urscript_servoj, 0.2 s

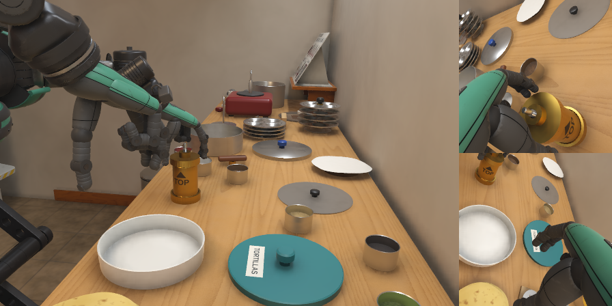R joints 98 63 -69 92 108 -79 -28, 528 -248 224, -1 -1 -100, 52 86 -1, 80, tips 15 -1 124, 24 95 125, 6 95 125, -10 40 66, -21 39 59. L joints 98 39 -88 111 56 -107 109, 511 142 108, -1 2 -100, -73 -68 -1, 84, tips 15 3 124, 24 -96 125, 7 -96 125, -10 -40 66, -21 -39 59. Torso joints 233. Base. Camera 712 -647 384, -11 94 -31, 99 12 2
servoj([1.7164, 1.0996, -1.2115, 1.6098, 1.8925, -1.3727, -0.4847]) # right
rq_move(42) # right
set_thumb([0.015, -0.001, 0.124]) # right
set_index([0.024, 0.095, 0.125]) # right
set_middle([0.006, 0.095, 0.125]) # right
set_ring([-0.010, 0.040, 0.066]) # right
set_little([-0.021, 0.039, 0.059]) # right
servoj([1.7056, 0.6740, -1.5342, 1.9289, 0.9744, -1.8720, 1.8948]) # left
rq_move(32) # left
set_thumb([0.015, 0.003, 0.124]) # left
set_index([0.024, -0.096, 0.125]) # left
set_middle([0.007, -0.096, 0.125]) # left
set_ring([-0.010, -0.040, 0.066]) # left
set_little([-0.021, -0.039, 0.059]) # left
set_torso([0.233])
set_base([0.000, 0.000, 0.0000])

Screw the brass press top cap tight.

rq_move(41) # right
set_thumb([0.014, -0.001, 0.125]) # right
set_ring([-0.010, 0.041, 0.066]) # right
rq_move(48) # left
set_thumb([0.015, -0.002, 0.124]) # left
set_index([0.024, -0.092, 0.125]) # left
set_middle([0.007, -0.093, 0.125]) # left
set_base([0.000, 0.000, 0.0003])
